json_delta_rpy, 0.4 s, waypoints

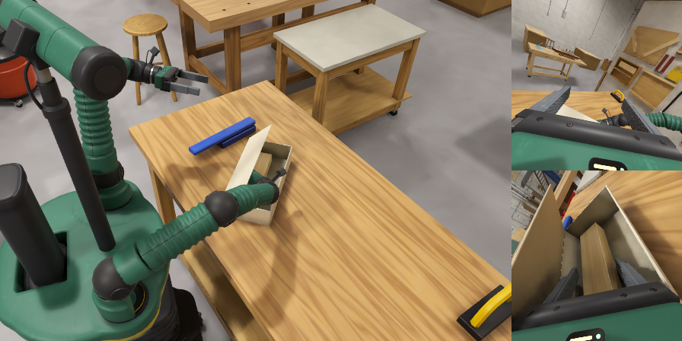R 583 252 51, 14 83 -54, 71 -46 -53, 79. L 419 396 402, 88 -47 -13, -43 -87 23, 110. Base. Camera 209 -863 1223, 22 68 -70, 95 -30 1

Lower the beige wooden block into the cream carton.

{"right": {"position": {"x": 44.8, "y": -29.8, "z": 84.2}, "rotation": {"roll": -0.2, "pitch": -0.4, "yaw": 0.5}}, "left": {"position": {"x": -0.2, "y": 0.2, "z": 0.1}, "rotation": {"roll": 0.1, "pitch": 0.0, "yaw": 0.0}}, "base": {"forward": 0.2, "left": -0.1, "turn_left": 0.0}}
